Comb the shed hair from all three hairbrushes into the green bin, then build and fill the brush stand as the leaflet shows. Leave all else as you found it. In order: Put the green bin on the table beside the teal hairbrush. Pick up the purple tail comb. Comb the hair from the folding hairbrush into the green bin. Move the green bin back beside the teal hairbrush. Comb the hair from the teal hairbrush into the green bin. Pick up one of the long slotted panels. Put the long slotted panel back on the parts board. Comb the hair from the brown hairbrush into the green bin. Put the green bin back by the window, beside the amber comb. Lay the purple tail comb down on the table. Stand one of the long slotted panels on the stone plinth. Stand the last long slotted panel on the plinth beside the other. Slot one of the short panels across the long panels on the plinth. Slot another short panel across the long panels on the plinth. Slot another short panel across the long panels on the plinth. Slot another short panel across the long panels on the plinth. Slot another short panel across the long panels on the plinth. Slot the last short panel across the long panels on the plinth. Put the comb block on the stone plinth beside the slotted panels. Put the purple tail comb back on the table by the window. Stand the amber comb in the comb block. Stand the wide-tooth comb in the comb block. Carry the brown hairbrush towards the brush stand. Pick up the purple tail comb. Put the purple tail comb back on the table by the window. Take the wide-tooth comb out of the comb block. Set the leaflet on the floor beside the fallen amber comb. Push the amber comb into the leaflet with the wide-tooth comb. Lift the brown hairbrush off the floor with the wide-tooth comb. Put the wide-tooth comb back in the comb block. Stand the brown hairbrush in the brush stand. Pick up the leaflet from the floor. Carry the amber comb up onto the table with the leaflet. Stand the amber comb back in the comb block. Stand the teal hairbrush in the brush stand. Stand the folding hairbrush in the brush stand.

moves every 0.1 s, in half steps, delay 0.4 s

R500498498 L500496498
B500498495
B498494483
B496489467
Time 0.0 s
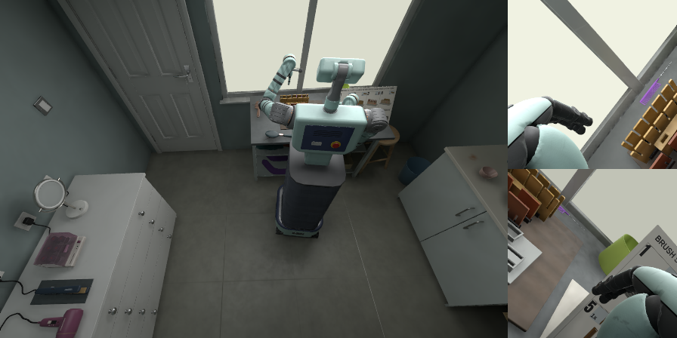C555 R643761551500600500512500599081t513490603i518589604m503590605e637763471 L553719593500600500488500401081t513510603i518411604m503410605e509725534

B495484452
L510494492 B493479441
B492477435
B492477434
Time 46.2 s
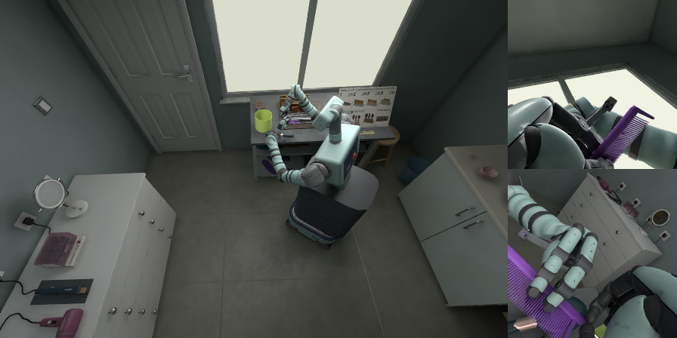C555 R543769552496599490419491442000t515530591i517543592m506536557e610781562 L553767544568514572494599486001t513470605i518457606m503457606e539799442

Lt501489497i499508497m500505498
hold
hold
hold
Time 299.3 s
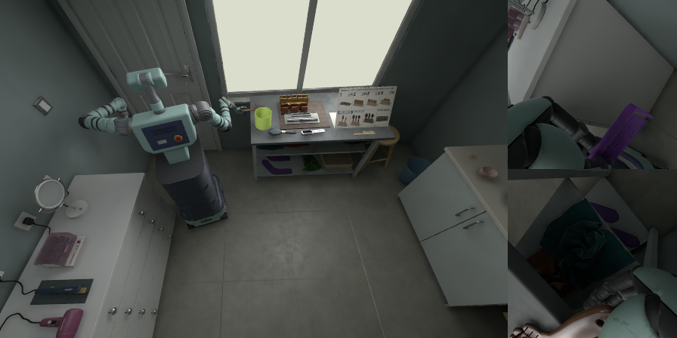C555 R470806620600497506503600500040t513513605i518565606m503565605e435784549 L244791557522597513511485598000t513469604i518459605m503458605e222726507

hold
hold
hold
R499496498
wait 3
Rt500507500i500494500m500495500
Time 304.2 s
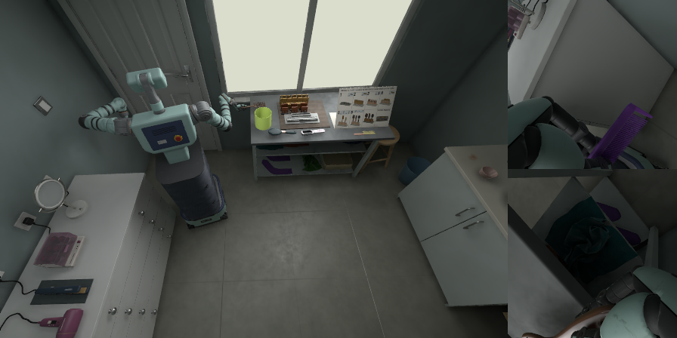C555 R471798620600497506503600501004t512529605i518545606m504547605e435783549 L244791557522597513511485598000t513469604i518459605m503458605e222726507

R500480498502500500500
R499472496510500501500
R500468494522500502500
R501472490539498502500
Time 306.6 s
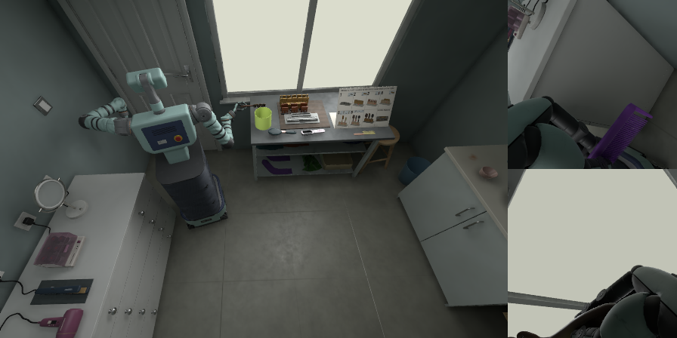C555 R471786608599501513491432573004t513529605i518545606m503547605e440789511 L244791557522597513511485598000t513469604i518459605m503458605e222726507

R501506490558500508500e475502543
R500504492544500507500
R501502494528500505500
R501498496514500503500
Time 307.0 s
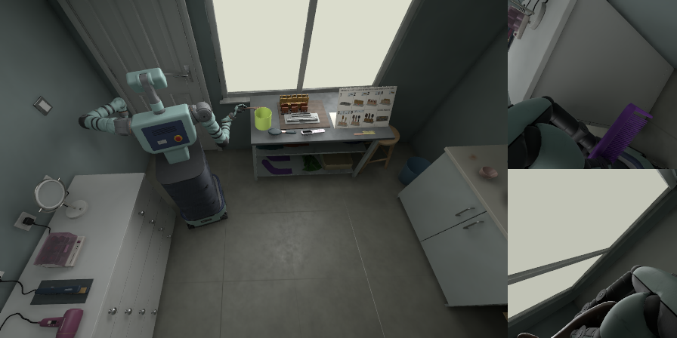C555 R471789605599502515498404527004t513529605i518545606m503547605e429793518 L244791557522597513511485598000t513469604i518459605m503458605e222726507

hold
hold
hold
hold
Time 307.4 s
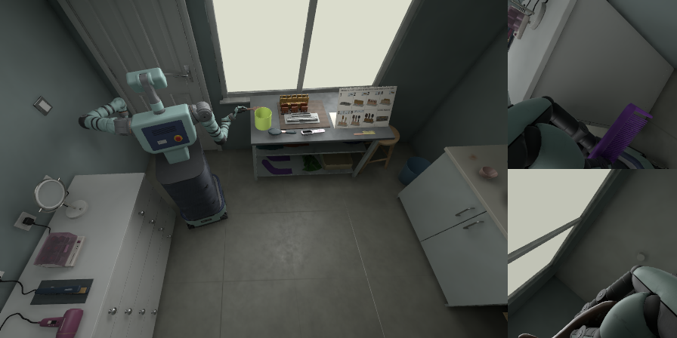C555 R471790604599502516502400499004t513529605i518545606m503547605e424794525 L244791557522597513511485598000t513469604i518459605m503458605e222726507

R502496499490500498500
R502494500480500497500
R503490503467502494500
R503484505452502492500
R503482505442500492500
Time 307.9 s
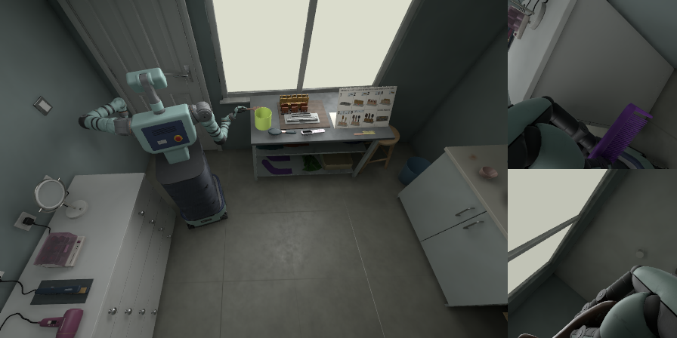C555 R471790604599502516503400499004t513529605i518545606m503547605e424794525 L244791557522597513511485598000t513469604i518459605m503458605e222726507

R504482507436500490500
R504482507433500487500
R502482507433500487500e555478471
R502482507433502489500e551476478
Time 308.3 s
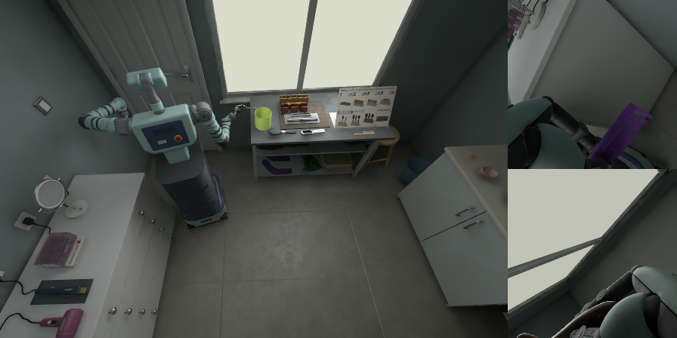C555 R471788605599503514498404529004t513529605i518545606m503547605e429793520 L244791557522597513511485598000t513469604i518459605m503458605e222726507

R505484505433502489500e545478485
R505486505433502489500e537480491
R502486507432502491500e532482502
R502488507434502492500e528484511
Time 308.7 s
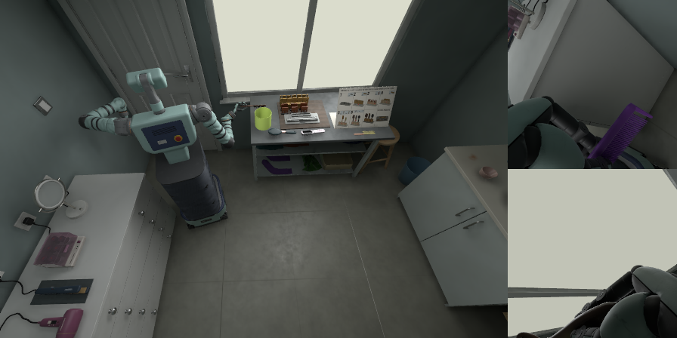C555 R472785607599501513492431571004t513529605i518545606m503547605e441789512 L244791557522597513511485598000t513469604i518459605m503458605e222726507

R504490507434502492500e524486518
R504490507432502491500e518488527
R502490507432502491500e513490536
R502490507434502492500e508494543
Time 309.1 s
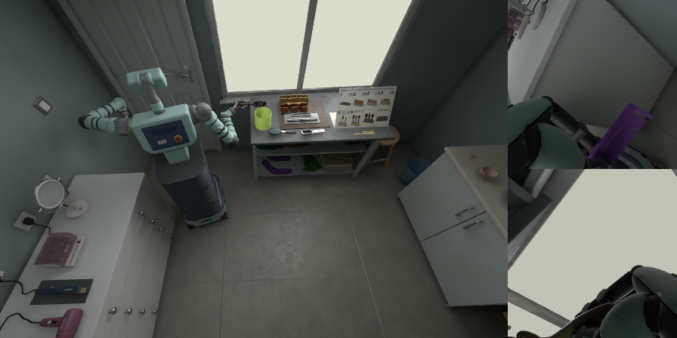C555 R472782609599500511489476596004t513529605i518545606m503547605e449785510 L244791557522597513511485598000t513469604i518459605m503458605e222726507

R504490509434502492500e502496550
R507490512432500491500
R507492512433498489500
R509490513435496490500
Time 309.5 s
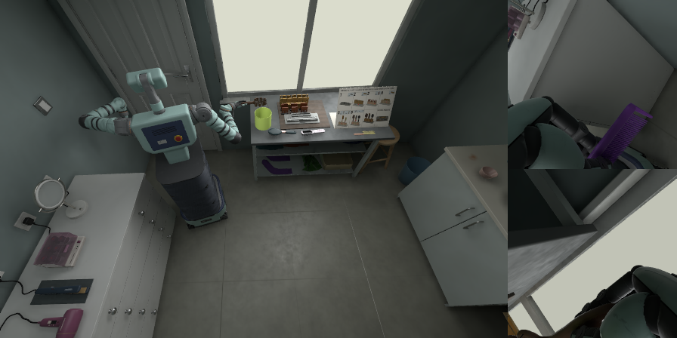C555 R473781611599499510491527596004t513529605i518545606m503547605e454782515 L244791557522597513511485598000t513469604i518459605m503458605e222726507

R509490513435494490500
R511490513435494490500
R511490513435494488500
R511490513439492487500
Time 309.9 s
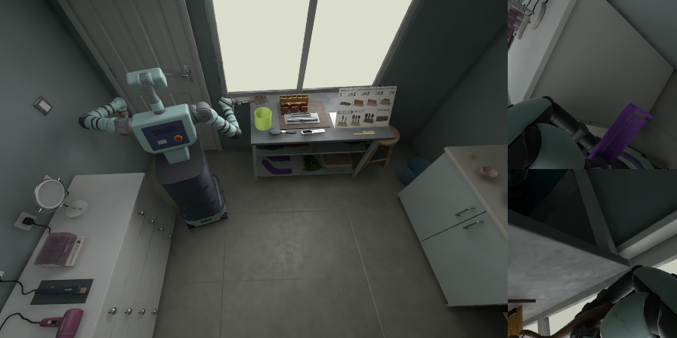C555 R474779614599496513494571570004t513529605i518545606m503547605e454781526 L244791557522597513511485598000t513469604i518459605m503458605e222726507

R511488513447486489500
R515486514461478490500
R521484516477468494500
R525482517488460497500
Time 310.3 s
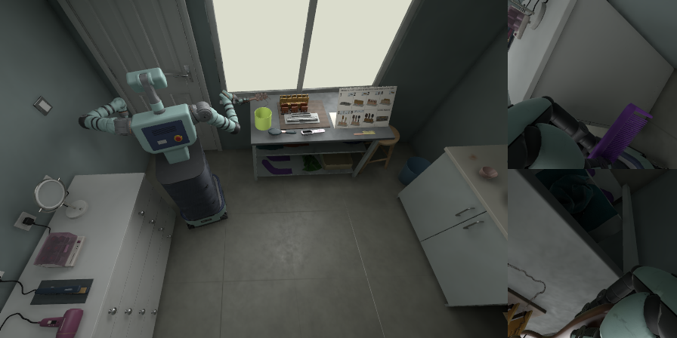C555 R477778617598495520499596527004t513529605i518545606m503547605e452779537 L244791557522597513511485598000t513469604i518459605m503458605e222726507

R527480515496454499500
R525480515502454500500
R521482514502458500500t504530486i497478489m500493497
R516486510500468500500
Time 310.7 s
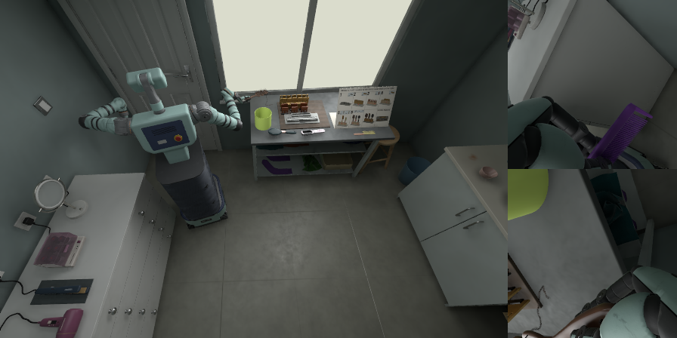C555 R480775622591496540503600502004t513529605i518545606m503547605e456774541 L244791557522597513511485598000t513469604i518459605m503458605e222726507

R511490507502480500500
R503494503502490500500
hold
hold
